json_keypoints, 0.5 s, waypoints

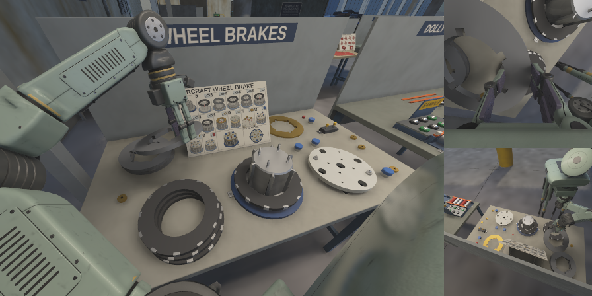R 614 -171 237, -24 -6 -97, -94 -25 25, 46. Base. Head -34 40. Camera 227 -48 507, 63 -43 -64, -56 -83 0
{"arm": {"points": [642.5, -163.1, 353.4, 645.0, -162.6, 229.0, 582.9, -178.8, 245.3]}, "base": [0.0, 0.0, 0.000], "head": [-0.599, 0.699]}

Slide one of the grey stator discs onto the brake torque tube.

{"arm": {"points": [494.2, -297.7, 374.9, 492.7, -297.9, 251.7, 439.1, -293.3, 264.8]}, "head": [-0.598, 0.699]}
